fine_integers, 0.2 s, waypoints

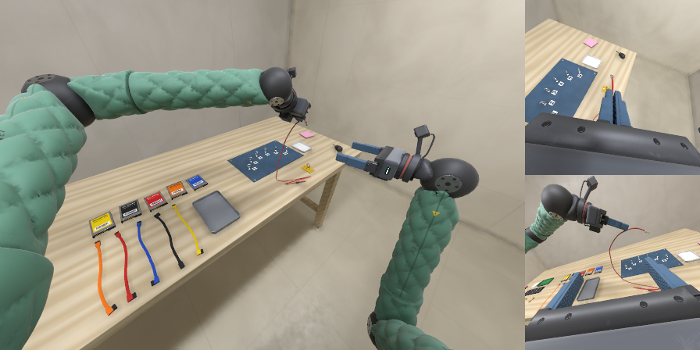R 583 -242 310, 66 74 -8, 73 -67 -12, 110. L 770 -124 336, 62 -48 -62, -61 -79 -1, 2. Camera 147 0 572, 78 1 -63, 1 -100 0
58290,-24205,30951,-18167,-6830,-15824,11000,76956,-12428,33619,24622,-8458,11989,246

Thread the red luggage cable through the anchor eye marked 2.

58300,-24194,30950,-18170,-6847,-15839,11000,77543,-11114,40455,24712,-8119,12194,29
